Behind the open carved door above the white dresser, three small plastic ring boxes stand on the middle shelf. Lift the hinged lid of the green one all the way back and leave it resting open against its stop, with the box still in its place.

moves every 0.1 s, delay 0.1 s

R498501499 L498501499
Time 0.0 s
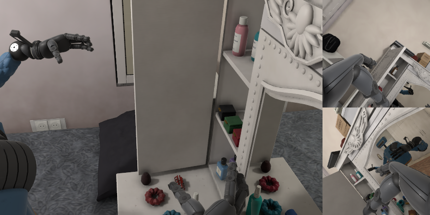C533 R520611357492508599597477510096t517487622i529606624m506607625r482607621e436654290 L427604496573508432433529432096t517513622i529394624m506393625r482393621e326654474

Rm500498500
R499500499m500481499r501490501
Rm500456486r504458495 L499500500
Ri500499500m500446464r505437468
Rm500460458r503450449
Rm500483470r501479455
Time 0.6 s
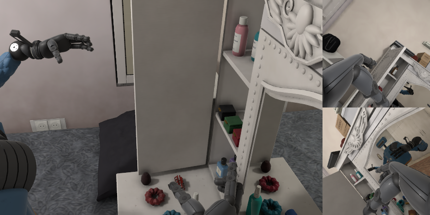C533 R520611356492508599597477510075t517487622i529605624m506553599r487550602e436654290 L427604496573508432433529432096t517513622i529394624m506393625r482393621e326653474

hold
Rm500499494r500500492
Ri500499501m500500496
R499502503499500498500t500506502i499489502m500500497r500500499
R500504507498499496500t500511502i498484502
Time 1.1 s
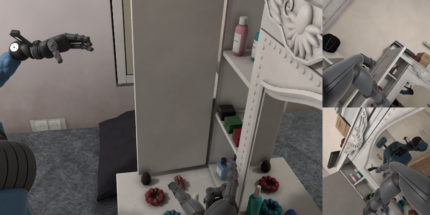C533 R520611357492508599597477510070t517487622i529604624m506544576r487540567e436654290 L427604496573508432433529432096t517513622i529394624m506393625r482393621e326653474

R501508514495499493500t500512501i499487500
R503512522491499489500t500512500i499491499
R504513528490498487500t500510500i500497500
R504514530489498486500t500505500i500495500
R504514530489499485500t500505500
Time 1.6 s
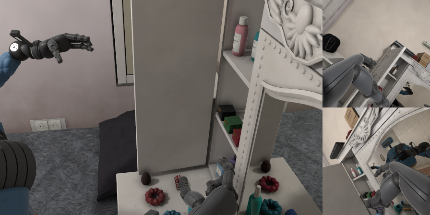C533 R522616368491523597591462517044t517505624i527587625m506544575r487540567e443656293 L427604496573508432433529432096t517513622i529394624m506393625r482393621e326653474

R504513530489499485500
R504512531488499485500t500503500
R504512531488499485500i500496500 L498501499
R504512531489498485500t500511500i499486499m500500497r500500498e524490501
R504511531489498486500t499500500i500498500m500500499r500500499e525489501
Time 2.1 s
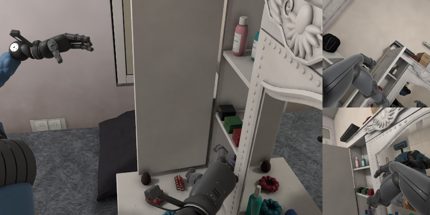C533 R525623383498544590578445529037t517509624i527582625m506544575r487540567e452655295 L427604496573508432433529432096t517513622i529394624m506393625r482393621e325654474

R503511530488499486500t500499500i501505500m500500501r500500501
R503510530488499485500t500496500r500500501
R503509531489499485500m500500501
R503509531489499485500
R503509531489499485500
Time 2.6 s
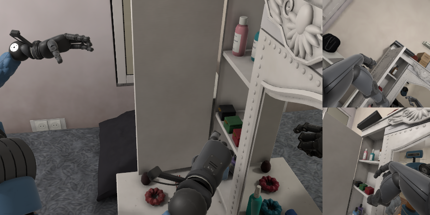C533 R529630402511563577558433546036t517510624i527582625m506544575r487540567e468649299 L427604496573508432433529432096t517513622i529394624m506393625r482393621e325653474

R503509530489499486500
R503508530488499486500
R502508530488499485500
R502507530489499485500
R502507530489499486500
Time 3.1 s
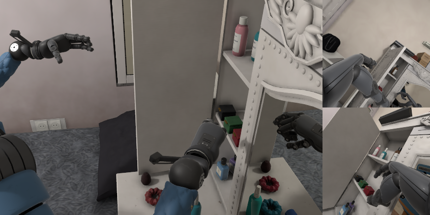C533 R532635419529573562538432563036t517510624i527582625m506544575r487540567e481647310 L427604496573508432433529432096t517513622i529394624m506393625r482393621e325653474

R502506530488499486500
R501507530488499485500
R501507529488499485500
R501506529489499486500
R500505529489499486500
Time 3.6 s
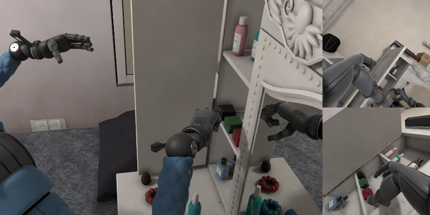C533 R535639435548575545519441578036t517510624i527582625m506544575r487540567e490645326 L427604496573508432433529432096t517513622i529394624m506393625r482393621e325653474

R500506529488499486500
R500505528488499486500
R500504528488498486500
R499505528488498486500
R499504528488499486500
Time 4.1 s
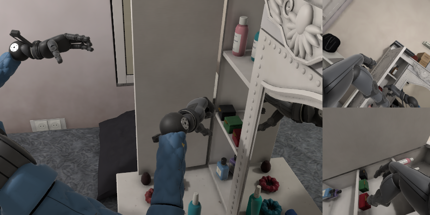C533 R537641451566569529504458591036t517510624i527582625m506544575r487540567e494645344 L427604496573508432433529432096t517513622i529394624m506393625r482393621e325653474

R499504527488499486500
R498503527488498486500
R498503525489499487500
R497502522490499489500
R497501515493499491500
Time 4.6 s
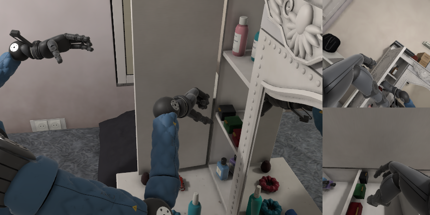C533 R537643465582555516494480598036t517510624i527582625m506544575r487540567e494643362 L427604496573508432433529432096t517513622i529394624m506393625r482393621e325654474

R498501508496499494500
R499501503497499497500
R499501501
hold
hold
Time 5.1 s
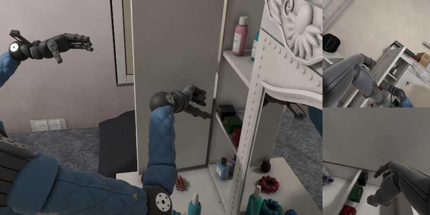C533 R537643469586550514492488599036t517510624i527582625m506544575r487540567e493642365 L427604496573508432433529432096t517513622i529394624m506393625r482393621e325654474

R499500499
hold
R499500499
hold
R499500500
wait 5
R498501498
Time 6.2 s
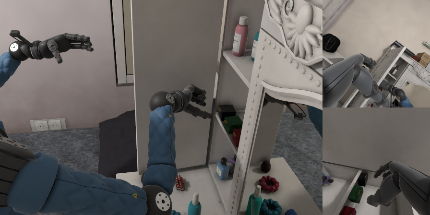C533 R537643470586550514492487599036t517510624i527582625m506544575r487540567e493642365 L427604496573508432433529432096t517513622i529394624m506393625r482393621e325654474

hold
hold
R500501498
R506504499
R513509500501499499500
R521514502501498497500
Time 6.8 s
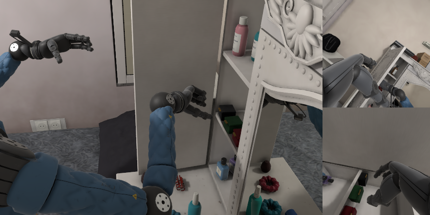C533 R538644469586550514492488599036t517510624i527582625m506544575r487540567e493642365 L427604496573508432433529432096t517513622i529394624m506393625r482393621e325654474

R527519502501498497500
R527520503501498497500
R524519503501498498500
R519515502
R514512501
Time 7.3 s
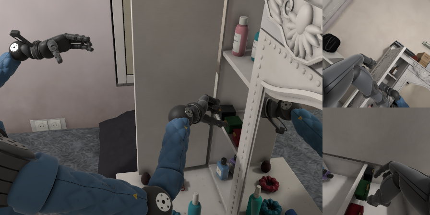C533 R552653471587546517488487598036t517510624i527582625m506544575r487540567e493642365 L427604496573508432433529432096t517513622i529394624m506393625r482393621e325654474

R508508501
R504505501
R501503500
hold
hold
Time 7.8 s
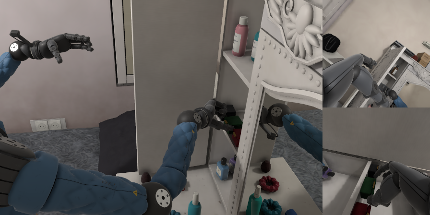C533 R557657472587546518487486598036t517510624i527582625m506544575r487540567e493641367 L427604496573508432433529432096t517513622i529394624m506393625r482393621e325654474

R499500499
Rt500503500i500497500
Rt500505500i499495500
hold
Rt500503500i500495500
Rt500506499i499492499m500500499
Rt501523496i498477495m500500497r500500497
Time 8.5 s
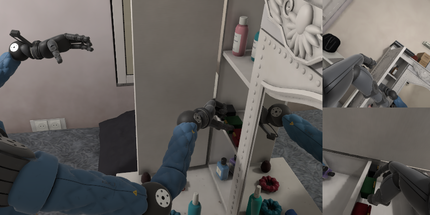C533 R557657472587546518487486598031t517513624i526578625m506544575r487540567e493641367 L427604496573508432433529432096t517513622i529394624m506393625r482393621e325654474

Rt503538489i497464488
Rt505541487i497462485m500500497r500500497
Rt508543485i497459483m500500497r500500497
Rm500500497r500500497
Rt510542486m500500497r500500497
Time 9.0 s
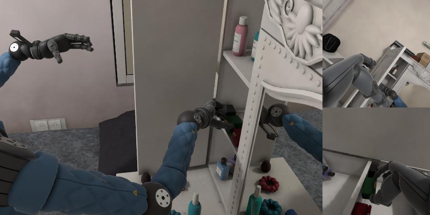C533 R557657472587546518487486598027t512517623i526576625m506544570r487540562e493641367 L427604496573508432433529432096t517513622i529394624m506393625r482393621e325654474

Rm500500497r500500497
hold
Rt511542485m500500497r500501498
Lm500507500r500502500
Rm500500497r500501498 Lm500533495r502520501
Lm500555474r504551488
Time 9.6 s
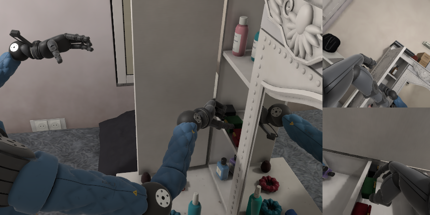C533 R557657472587546518487486598027t514517623i526576625m506544565r487541558e493641367 L427604496573508432433529432096t517513622i529394624m506399625r482395621e325654474

Li500501500m500550458r505561459
Rm500501499r500501499 Lm500527462r503541450
hold
Lm500502493
Lm500500495r500500494
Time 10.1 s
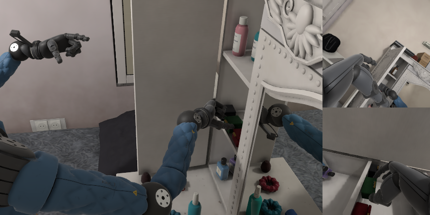C533 R557657472587546518487486598028t514517623i526576625m506545563r486542556e493641367 L427604496573508432433529432071t517513622i529395624m506456580r487460574e325654474

L499501499t500497501i499508502m500500496r500500496
R498498499 L499504497t500492502i499513502
R497495498t511542485 L500508495499498499500t500488502i499515501
R494489498 L501514491498497499500t500489501i499511500
R490485497 L503520486497496498500t500489500i499509500
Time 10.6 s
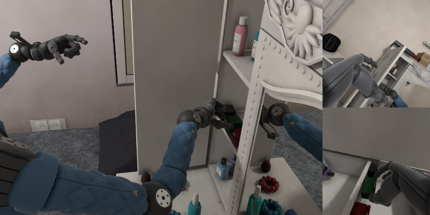C533 R557656472587546518487486598028t515516623i526576625m506545563r486543556e493641367 L427605496574508433434529431057t517505624i528408625m506456575r487460567e325655472

R483483496 L505528481496494498500t500491500i500504500
R475483494 L506535477496493498500t500495500i500499500
R466484491 L508539475495492497500t500492500i499510499m500500498r500499498
R459486490 L510540474494491497500t500501500i500502500m500500499r500500499
R454491489501502503500 L512539473495491497500t500499500
